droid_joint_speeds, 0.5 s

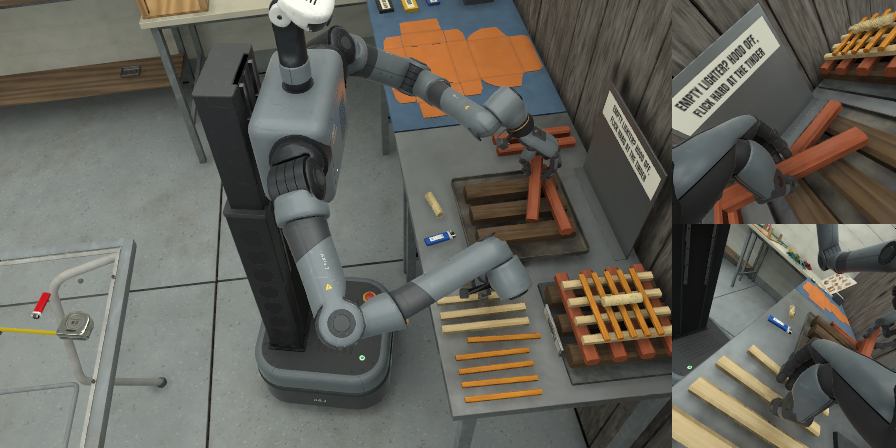R joints 21 58 -26 108 96 -81 -67, 471 -218 865, 0 0 -100, -21 98 0, 22, tips 17 27 124, 25 66 124, 6 66 125, -13 40 67. L joints 38 36 -42 109 25 -84 52, 605 88 950, 0 0 -100, -100 8 0, 23, tips 16 -26 124, 25 -66 125, 6 -66 125, -13 -42 57. Torso joints 665. Base. Camera 350 -1026 2100, -16 61 -77, 99 14 -9

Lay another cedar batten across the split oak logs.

[0.00, 0.00, 0.00, 0.00, 0.00, 0.00, 0.00, 0.77, 0.000, 0.000, 0.000, 0.000, 0.000, 0.000, 0.000, 0.000, 0.000, 0.000, 0.000, 0.000, 0.05, -0.28, -0.18, -0.13, -0.35, -0.32, 0.55, 0.91, 0.000, 0.000, 0.000, 0.000, 0.000, 0.000, 0.000, 0.000, 0.000, 0.000, 0.000, 0.000, 0.000, 0.000, 0.000, 0.000]
